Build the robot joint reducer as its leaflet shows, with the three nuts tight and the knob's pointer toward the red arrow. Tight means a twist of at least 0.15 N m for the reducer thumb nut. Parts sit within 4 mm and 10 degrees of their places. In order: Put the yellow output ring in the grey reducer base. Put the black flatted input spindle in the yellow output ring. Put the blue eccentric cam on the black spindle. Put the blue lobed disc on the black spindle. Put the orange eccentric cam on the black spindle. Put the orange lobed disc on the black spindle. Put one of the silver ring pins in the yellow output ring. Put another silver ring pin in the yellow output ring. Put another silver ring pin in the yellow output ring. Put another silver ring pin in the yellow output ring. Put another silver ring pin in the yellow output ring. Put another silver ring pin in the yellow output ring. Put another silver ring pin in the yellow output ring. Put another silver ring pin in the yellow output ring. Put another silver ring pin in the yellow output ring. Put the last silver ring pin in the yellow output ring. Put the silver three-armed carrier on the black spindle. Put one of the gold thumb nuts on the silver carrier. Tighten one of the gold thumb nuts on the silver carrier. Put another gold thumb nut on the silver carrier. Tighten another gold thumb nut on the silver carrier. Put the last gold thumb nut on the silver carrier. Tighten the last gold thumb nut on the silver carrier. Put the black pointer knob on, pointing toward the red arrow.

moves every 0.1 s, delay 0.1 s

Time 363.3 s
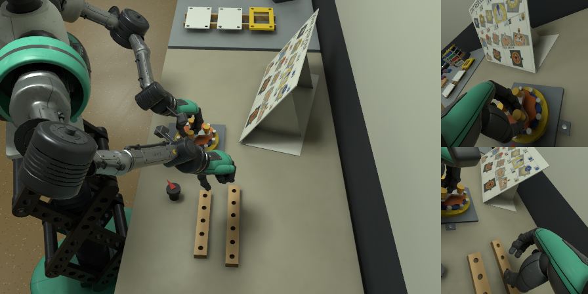C546 R496728442503600501579497561030t515524624i523569625m506570625r490540566l478539560e437631370 L476743501503600502429503430017t515472624i524439625m507441626r490460566l479461560e429694563

L499500500501504500500i500504500m500500499
L500500499500523500500t501494499i499502499m499504498l500500499
L501500499500544500500t502483495i498506497m499510496r500499498l500500498e496478541
L500499500500554500500t503473490i497512495m499515494r500500497l501500497
L500499500500556500500t502472489i498512495e488468548
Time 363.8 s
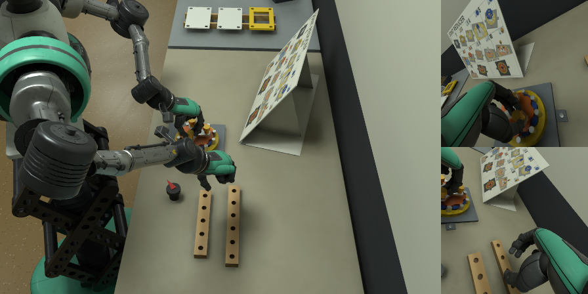C546 R496728442503600501579497561030t515524624i523569625m506570625r490540566l478539560e437631370 L476743501503600501403503476012t516469624i523441625m506443625r491459564l479461558e428686577

L500499500500557500500t502471488i498514495m499515493r500500497l501499497
L500499500500556500500r500500497e489464535
L499499500499554500500l500500498
L499499501499550501500t500475491i497513495m501514493r500500498l500500498
L500498501499533500500t500489497i499506498m501506497r500500499l500500499e508466504
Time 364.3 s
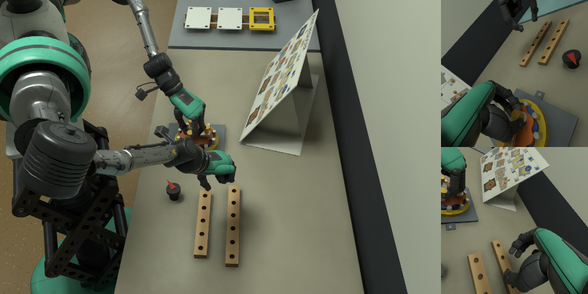C546 R496728442503600501579497561030t515524624i523569625m506570625r490540566l478539560e437631370 L476743501502600499428502570010t517467623i524441625m504443625r491460560l479461554e425667592

L501498501t500501500i500500499m500501500r500500501l500500501
Lt499501500i500499500m499499500
Lt499502500i500498500m500498500
L500498500t499502499i500498500m500498499
L499498499t500504499i500497499m500497499
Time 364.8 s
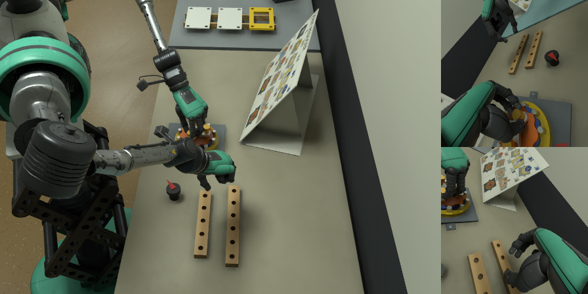C546 R496728442503600501579497561030t515524624i523569625m506570625r490540566l478539560e437631370 L476743501503600498436503577016t517470624i525438625m504441626r491460561l479461555e426663592

L499498499t499504500i499495500m500491499r500500502l500500502
Lt499502501m501490500l500500503
Lm502493500
Lm502499501r499500502l500500502
L500500500500499500500
